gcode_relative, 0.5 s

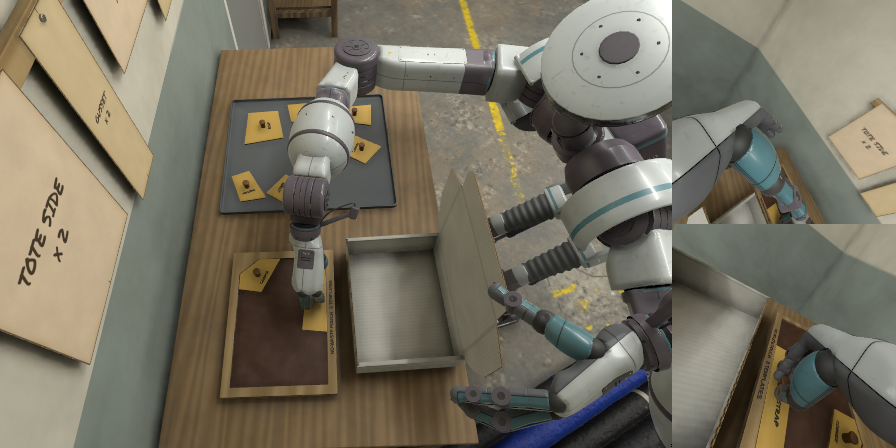R 760 166 900, -3 1 -100, 33 94 0, 6, tips 21 42 153, 34 68 155, 9 69 155. L 563 424 1285, 73 -60 -33, -59 -79 15, 119, tips 21 13 152, 30 -130 154, 6 -130 154. Base. Camera 768 520 1834, -8 -49 -87, -98 19 -1

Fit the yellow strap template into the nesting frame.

T1 G91 G1 X0.7 Y0.3 Z2.8 A0.0 B0.0 C0.0 S26.0
T1 M100 (thumb) -0.4 -9.2 0.1
T1 M100 (index) 0.4 14.1 -0.6
T1 M100 (middle) 0.0 15.4 0.8
